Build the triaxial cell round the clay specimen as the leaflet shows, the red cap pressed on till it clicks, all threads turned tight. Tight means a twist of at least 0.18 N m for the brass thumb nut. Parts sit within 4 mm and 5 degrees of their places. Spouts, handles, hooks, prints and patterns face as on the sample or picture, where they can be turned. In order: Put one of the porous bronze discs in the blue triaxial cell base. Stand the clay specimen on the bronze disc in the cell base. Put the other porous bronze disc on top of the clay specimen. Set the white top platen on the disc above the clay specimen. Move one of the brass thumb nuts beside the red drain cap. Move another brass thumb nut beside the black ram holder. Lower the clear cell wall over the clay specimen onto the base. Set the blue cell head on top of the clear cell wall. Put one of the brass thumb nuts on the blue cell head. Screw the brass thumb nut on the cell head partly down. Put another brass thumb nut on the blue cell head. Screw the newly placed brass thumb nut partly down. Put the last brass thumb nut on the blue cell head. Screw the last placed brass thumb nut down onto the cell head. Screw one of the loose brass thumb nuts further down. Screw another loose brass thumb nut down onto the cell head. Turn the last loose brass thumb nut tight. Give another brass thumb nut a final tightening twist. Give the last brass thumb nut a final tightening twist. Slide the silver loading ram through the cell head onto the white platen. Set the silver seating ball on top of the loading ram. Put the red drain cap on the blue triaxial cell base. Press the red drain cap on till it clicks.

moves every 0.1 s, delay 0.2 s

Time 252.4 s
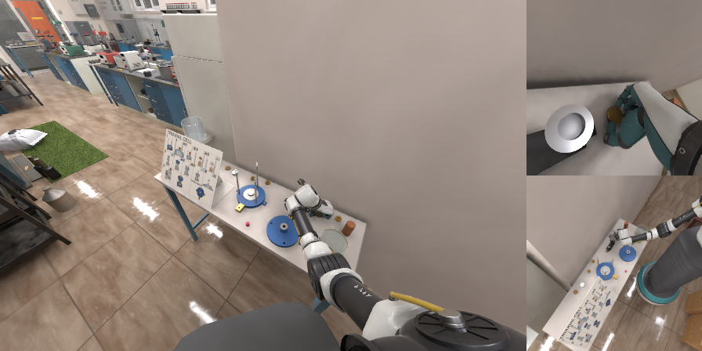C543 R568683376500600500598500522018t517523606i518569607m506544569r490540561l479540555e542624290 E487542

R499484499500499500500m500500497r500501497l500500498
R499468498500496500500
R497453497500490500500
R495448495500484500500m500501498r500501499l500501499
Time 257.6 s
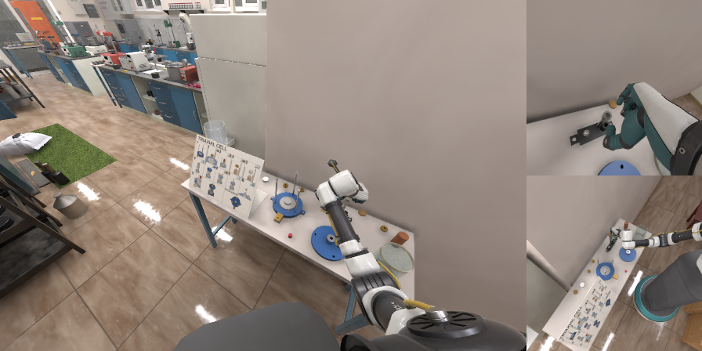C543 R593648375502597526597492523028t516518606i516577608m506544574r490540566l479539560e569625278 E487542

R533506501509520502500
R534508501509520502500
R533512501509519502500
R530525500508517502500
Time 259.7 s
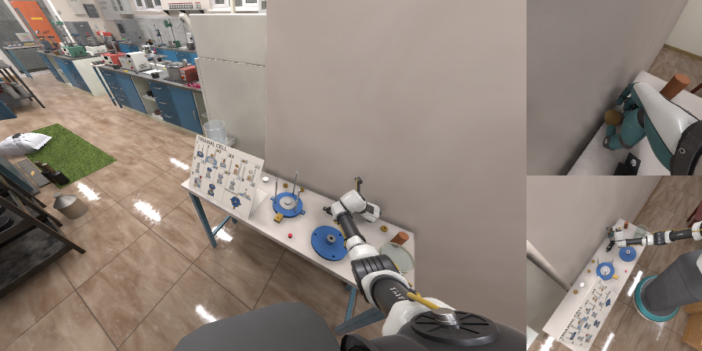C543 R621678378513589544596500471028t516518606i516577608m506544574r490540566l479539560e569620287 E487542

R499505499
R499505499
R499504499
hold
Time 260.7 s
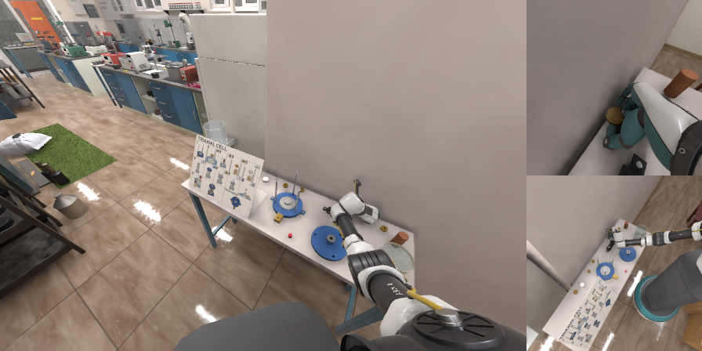C543 R622682378513589544596500471028t516518606i516577608m506544574r490540566l479539560e567619290 E487542

hold
R499500499
Rt501505500i500495500
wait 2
Ri500495500
Ri501495500
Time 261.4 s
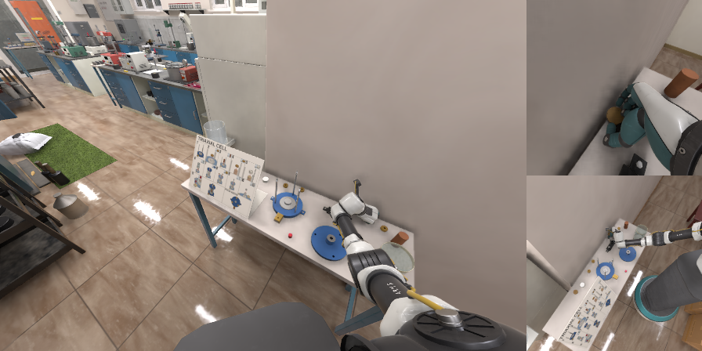C543 R622682379513589544596500471022t517521606i517573607m506544574r490540566l479539560e567619290 E487542

R499500498t499500500
Rt499499500i500499500r500500499
Rt499502499i500498499m500500497r500500497l500500498
Rl501500497
R499499498t500505499i501495499m500500497r500500497
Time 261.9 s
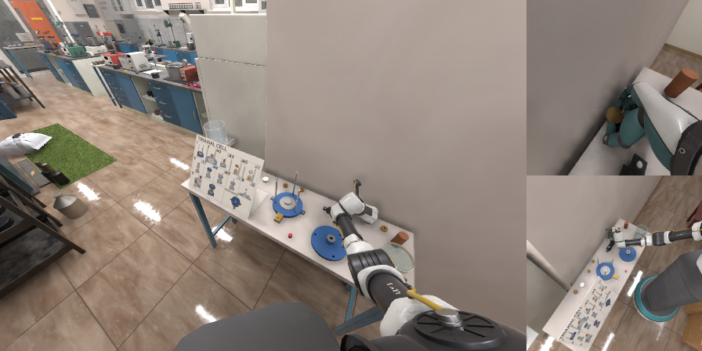C543 R622682379513589545596500471020t517522606i517569608m506544574r490540566l479539560e567619290 E487542

Rm500500497r500500497l501500497
Rm500500497r500500497
Rm500500497r500500497l500500498
R500499498500500499500m500500497r500500497l500500498
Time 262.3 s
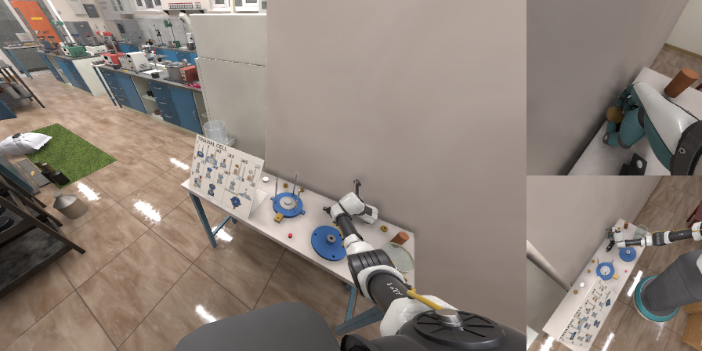C543 R622682378513589544596500471019t517523606i517569607m506544570r490540563l479539557e567619290 E487542

R502499494500498499500
R504499489500495499500m500500497r500501497l500501498
R505499483500492500500
R505498479500489500500
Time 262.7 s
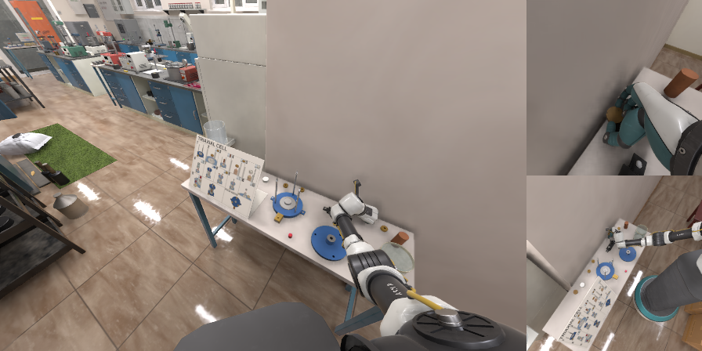C543 R622682378514588545596500471018t518523606i517569608m506544567r490540559l479539554e568620289 E487542

R502498478500488500500m500501498r499501499l500501499
R499498478500488500500
R493498480500488500500
R489499481500488500500t499502499i500496498r500501499
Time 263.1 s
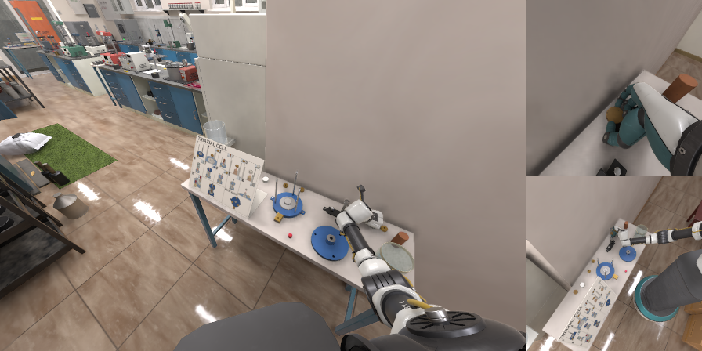C543 R623682371508589546599500484019t518523606i517569608m506544564r490541557l479540552e575624276 E487542

R485499484500489500500t499501499i500496499m500500501r500501500
R485499487500491500500i500497499m500499503r500500502l500500501
R485498490500493500500l500499502
R488498492500495500500m500499503r500499503
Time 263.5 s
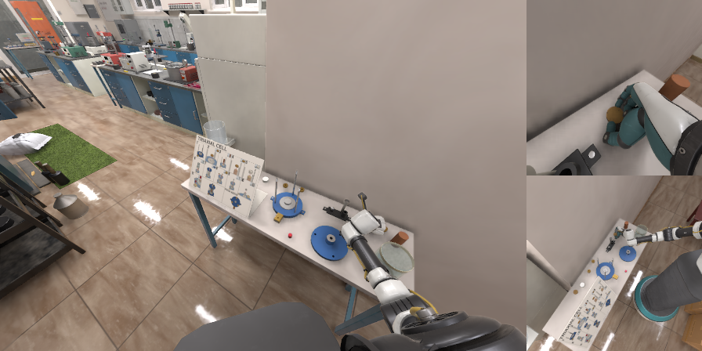C543 R620682365501589546600500499019t518523606i517569608m506545563r490542557l478541552e581625264 E487542

R492498496m500500502l501499502
R496499498l501500501
hold
hold
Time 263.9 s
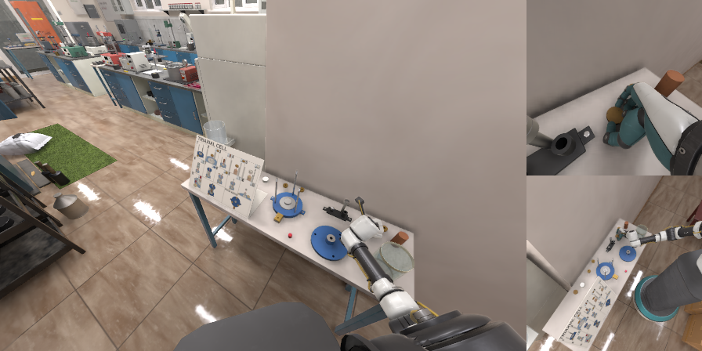C543 R615682361498589546600500506019t517523606i517569608m506544567r490541560l478540554e583626258 E487542

hold
hold
hold
R499499501
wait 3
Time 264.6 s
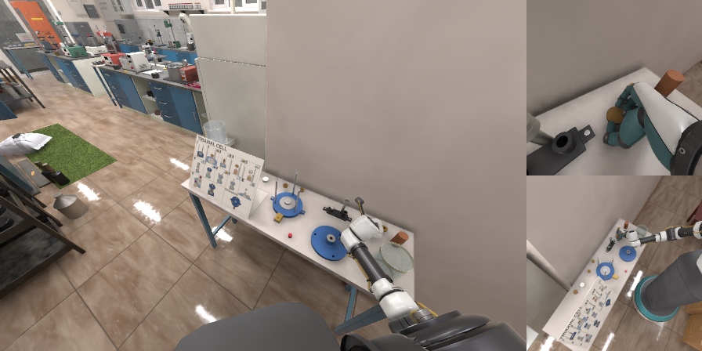C543 R615682362497589546600500506019t517523606i517569608m506544567r490541560l479540554e583626258 E487542

Ri500498500
Rt500500501i500499500
Rt500498500i500502500
Rt499495501i499504500
Rt497493501i499507500m500500502r500500501l500500501
Rt497494500i499507500m500500504r500500502l500500502
R499500500t497495500i499506500m500500505
Ri500502500m500500504r500500502l500500502
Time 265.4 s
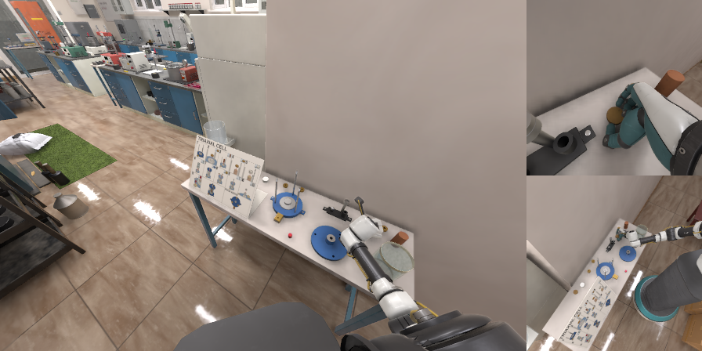C543 R615682362497589546600500506026t516518607i516575608m506544568r490541561l478540555e582626259 E487542

Rt499497500i500499500m500500503r500500502
Rt500501500r500499504l501499503
R499500500498497499500t501504499i501495498m500500499r500499501l501499501
R499498500493493499500t501508499i501492498m500500497r500500497l501500498
R500497500489488498500r500500497
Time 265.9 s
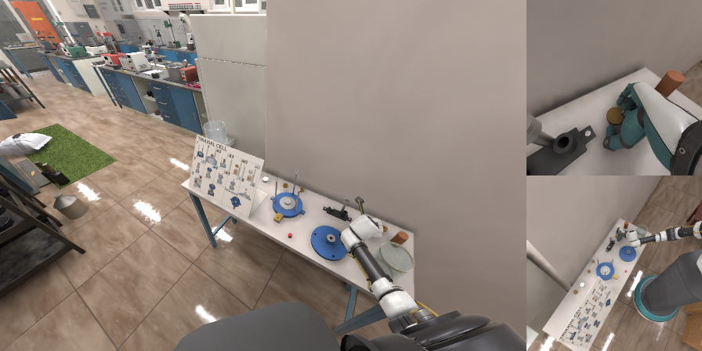C543 R615682362497589546600500506029t516517607i516577608m506544574r490541564l478540558e583626259 E487542

R500496501487486498500t499497500i499503501m500500502r500500502l500500502
R500497500487484497500r500499503l500499503
R500497500487484496500t500494500i499506501r500500502
R500498500487484495500r500500501l500500501
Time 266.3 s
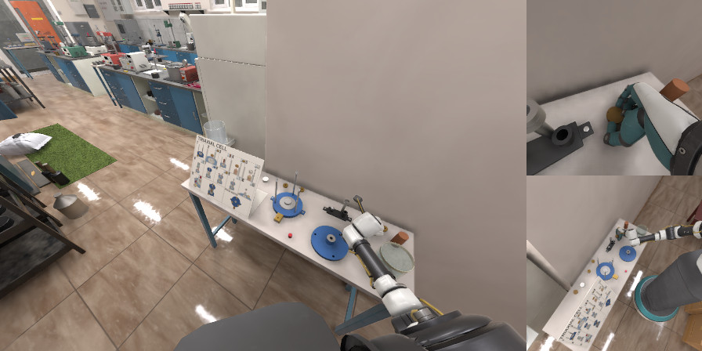C543 R615682361493593535598500519020t516523606i517571606m506544571r490540563l479539557e584624260 E487542

R499498501487485495500i500501500
R499498501487485495500r500500501
R499498500488484494500
R499498500488484493500
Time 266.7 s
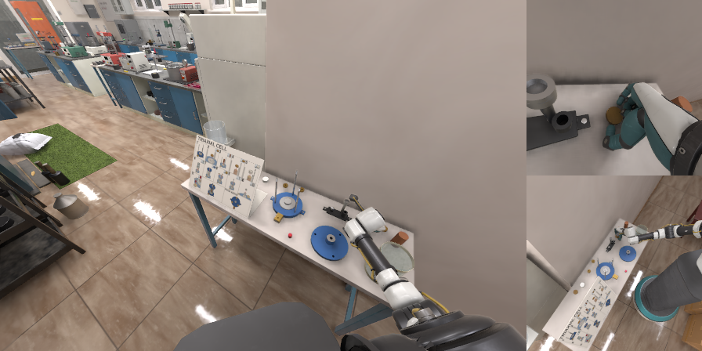C543 R615682361493598517592499539028t516517606i516577607m506544574r490540566l478539559e585623263 E487542

R499498500489484492500
R498498500489485492500
R498498500490486492500
R499498500492488493500
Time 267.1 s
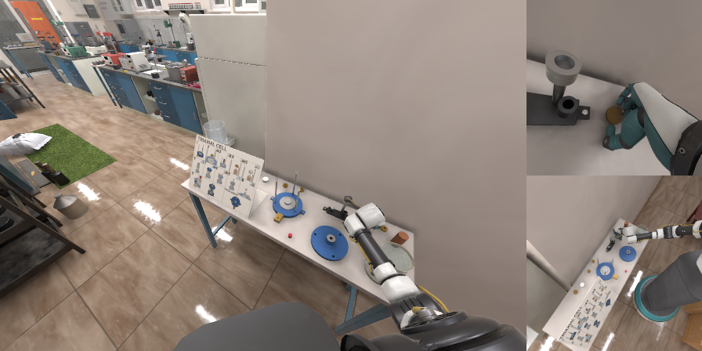C543 R615682361500600500582500557028t516517606i516577607m506544574r490540566l478539560e584623266 E487542

R499498500494490494500
R499498500496493496500
hold
hold
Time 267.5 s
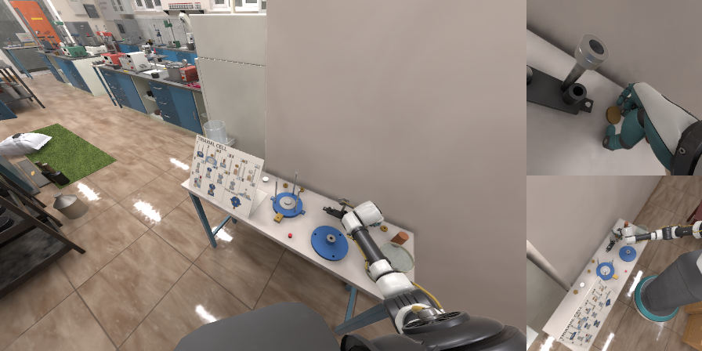C543 R615682360511599490571500570028t516517606i516577607m506544574r490540566l478539560e583623268 E487542

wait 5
R500499499
R500501499499500499500
R500502498
R499502499
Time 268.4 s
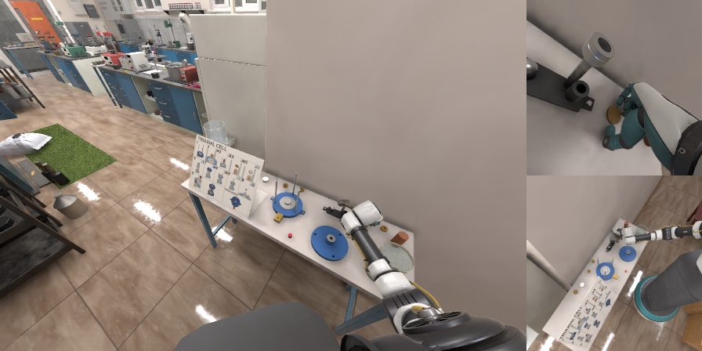C543 R615682360512599489569500572028t516517606i516577607m506544574r490540566l478539560e582623268 E487542

Rt500505500i500496501
hold
Ri500496501
Rt501502500i501495501
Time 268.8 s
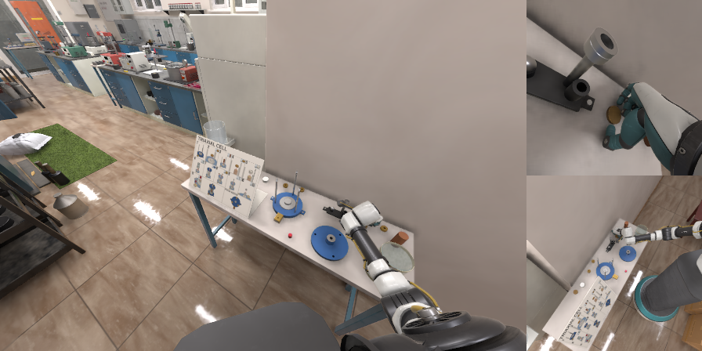C543 R616682360513598488569499572027t516518606i516576607m506544574r490540566l478539560e582623268 E487542

hold
Ri500496501
Rt499498500i500499500
Rt499502499i500497499m500500498r500500498l500500499
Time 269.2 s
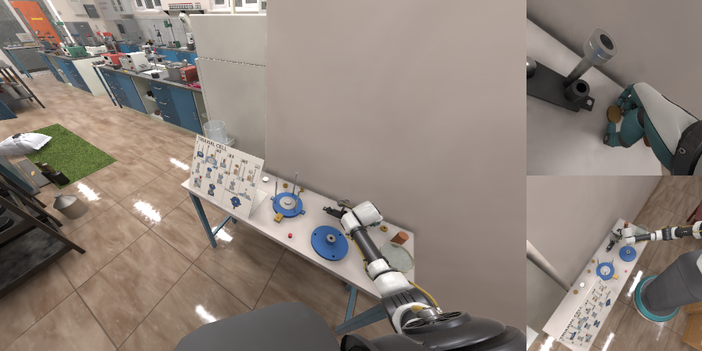C543 R616682360513598488569499572020t517522607i517571607m506544574r490540566l478539560e582623268 E487542

R499500498t500506498i501494498m500500497r500500497l501500497
Rt501507498i501493498m500500497
R499500499t501508498i501492498m500500497r500500497l501501497
Rt501508498m500500497r500500497l501501497
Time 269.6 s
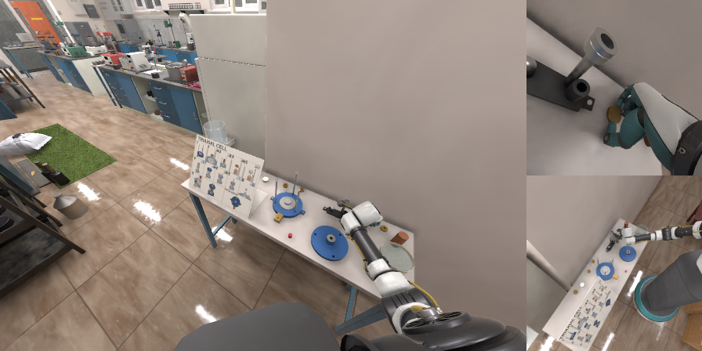C543 R616682360513598488569500572019t516523606i517569606m506544572r490540564l479539558e582623268 E487542

Rm500500497
Rm500500497r500500497l500500498
Ri501492498m500500497l500500498
R499498500
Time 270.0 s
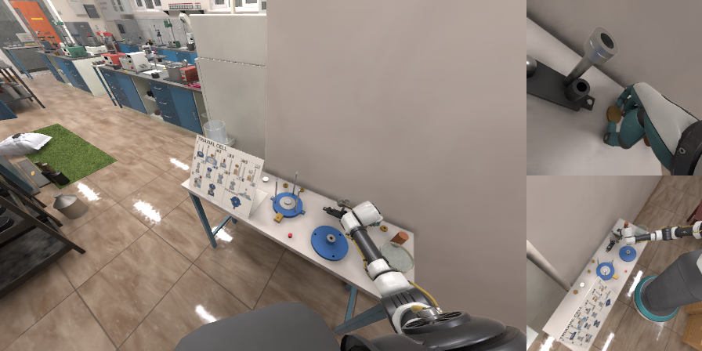C543 R616682360513598488569500572018t517523606i517569606m506544568r490540561l479540555e582623268 E487542

R499496500m500500497r500501498l500501498
R499494499
R499490499
R499487499m500501498r499501499l500501499
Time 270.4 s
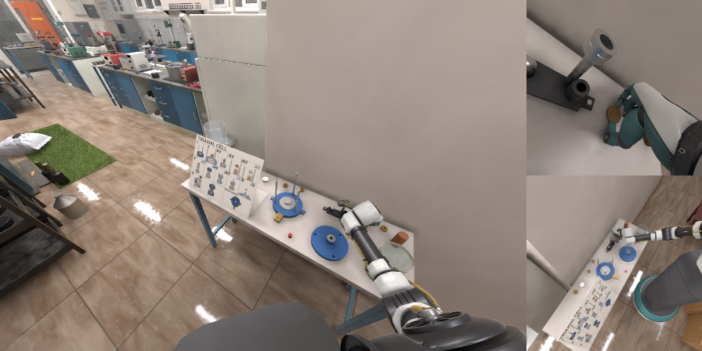C543 R616682360513598487569500572018t517523606i517569607m506544565r490540558l479540552e582623268 E487542

hold
R499494500
Rr500501499
hold
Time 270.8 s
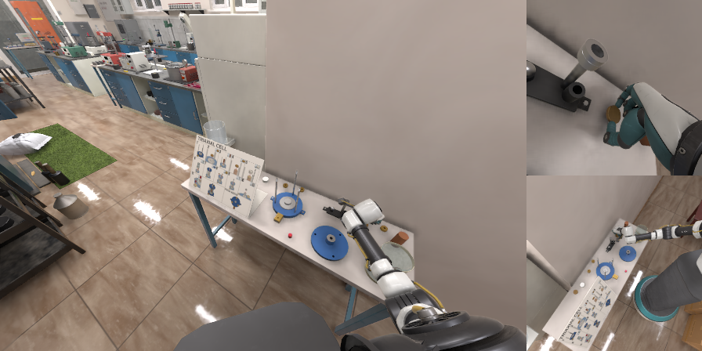C543 R615679360513598488569500572019t517524606i517569607m506545563r490541557l478542551e583623267 E487542

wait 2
R499483500
R499467500
R500450500
R500444498
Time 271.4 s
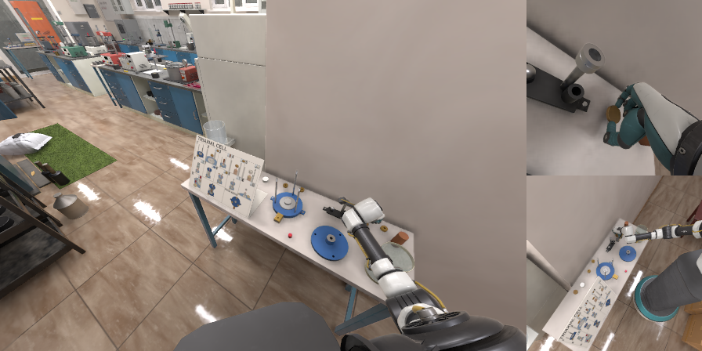C543 R615676360513598488569500572019t517524606i517569607m506545562r490542556l478542551e584622267 E487542

R500440499
R498439500
R493441502500499500500
R484445505500497500500
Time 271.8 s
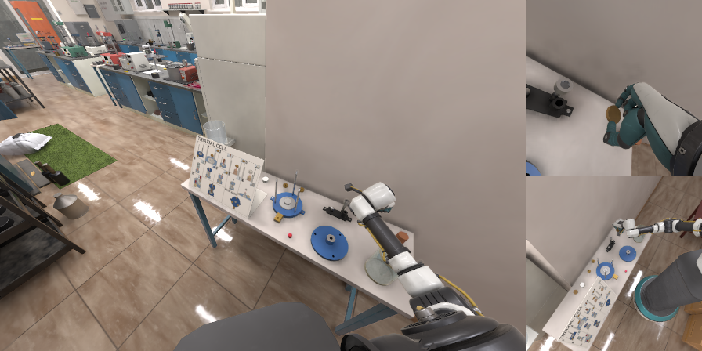C543 R616655360513598488569499572019t517524606i517569607m506545562r490542556l478542551e594615267 E487542

R469458510500495500500
R455472515499493500500
R446485518499492500500
R443490520500492500500
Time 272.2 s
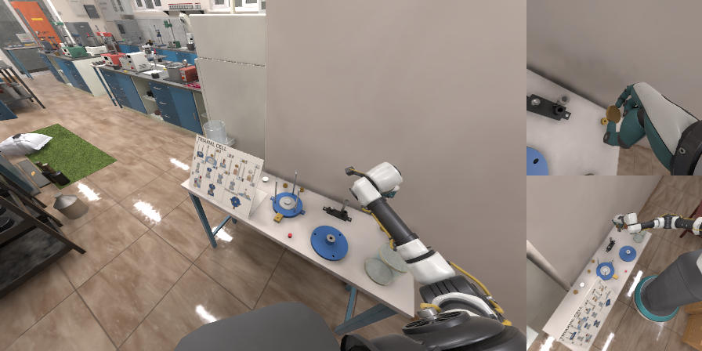C543 R608637362514598489566499575019t517524606i517569607m506545562r490542556l478542551e598609271 E487542

R443493519500492500500
R443493519500491500500
R444493518500491500500
R444493518500491500500
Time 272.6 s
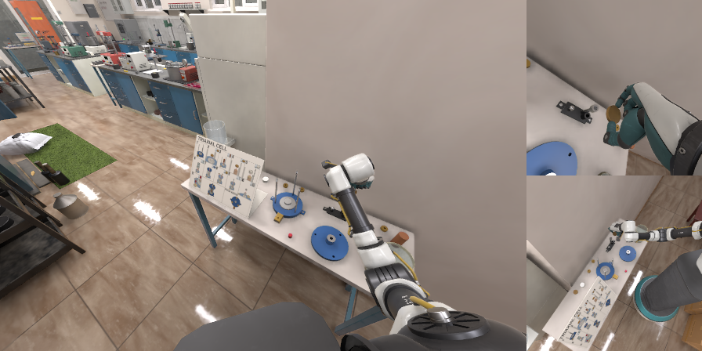C543 R587633370515598490557500582019t517524606i517569607m506545562r490542556l478542551e576620281 E487542

R444493518500492500500
R444493518500491500500
R444493518501491500500
R444493518501491500500
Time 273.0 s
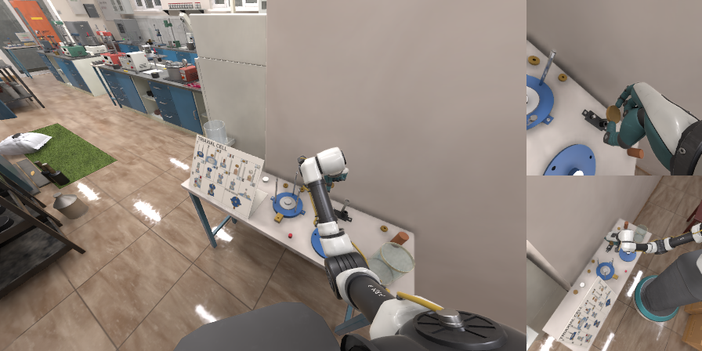C543 R566632377516598491548500588019t517524606i517569607m506545562r490542556l478542551e553623290 E487542

R444494517501492500500
R445497517500492500500
R451511515500492500500
R461527512501494500500
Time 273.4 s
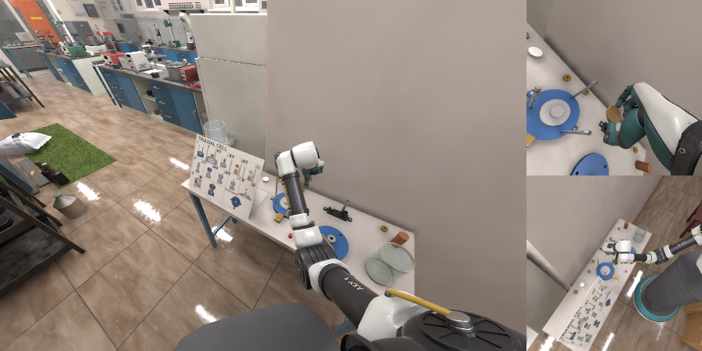C543 R545630384517598494537499593019t517524606i517569607m506545562r490542556l478542551e534620294 E487542

R476544506
R490551502
R499555499500499500500
R500554499
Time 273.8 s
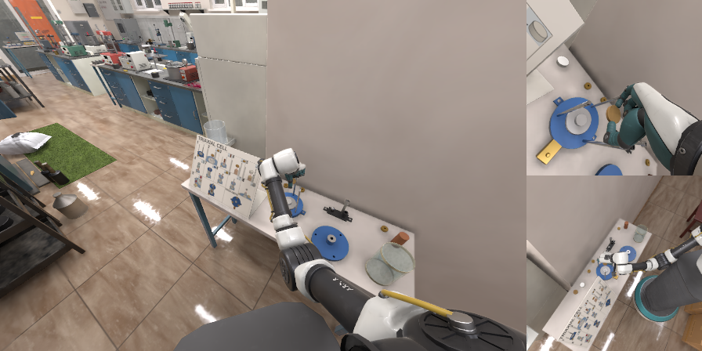C543 R532641389518598495531499595019t517524606i517569607m506545562r490542556l478542551e524619293 E487542

R500549498
R499541499
R499532499
R499523499
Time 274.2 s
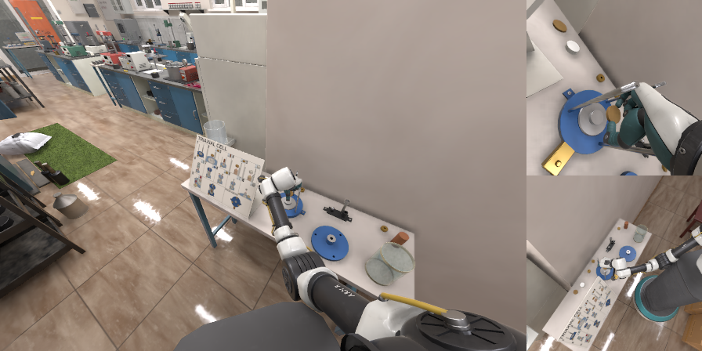C543 R532662389518598495530500595019t517524606i517569607m506545562r490542556l478542551e525622289 E487542

R500513499
hold
hold
hold
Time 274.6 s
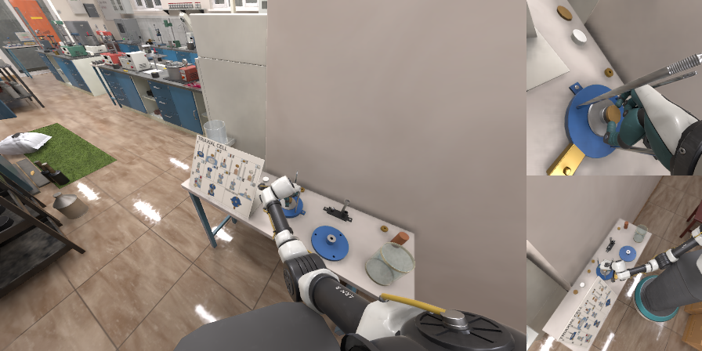C543 R532671389518598495530500595019t517524606i517569607m506545562r490542556l478542551e526623288 E487542

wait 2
R499498498
R498500498
R498501498
R498502499
R499502499
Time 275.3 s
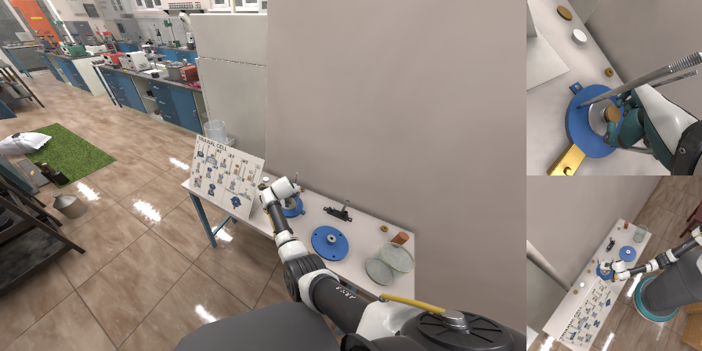C543 R532671389518598495530499595019t517524606i517569607m506545562r490542556l478542551e526623288 E487542

R499503499
hold
R500500499
hold
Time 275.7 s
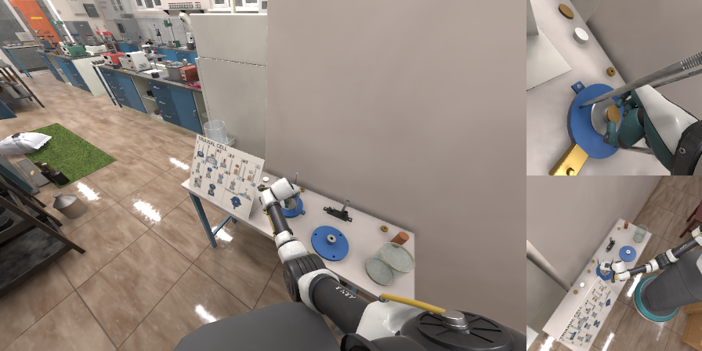C543 R532673389518598495530499595019t517524606i517569607m506545562r490542556l478542551e526623288 E487542

hold
Rt500504499i501496499
Rt500500501i500499500
Rt500498500i500502500
Rt499495500i499504500
Rt497494501i499506500m500499503r500499502l500499501
Rt499495500m500498507r500497503l500499503
Rt500499499m500499508r500499506l500499503
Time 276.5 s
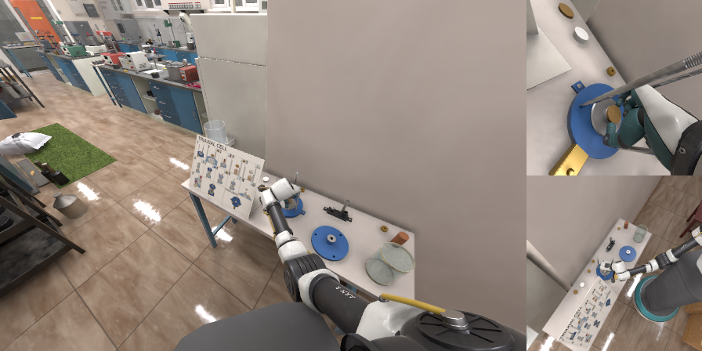C543 R532673389518598495530499595024t516520607i517572607m506545563r490542556l478542551e526623288 E487542

Rm500499507r500499504l501498506
Rm500500505r500500503l500500503
Rr500500502l500500503
R499490499r500500502l500500502
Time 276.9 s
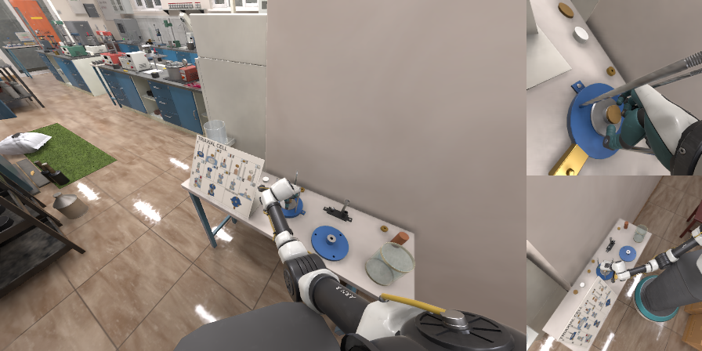C543 R532673389518598495530499595027t516518606i516576607m506543572r490540562l478539556e526623288 E487542

R499475499r500500502
R499458499m500500501r500500502
R499446499r500500502l501500501
R500440499
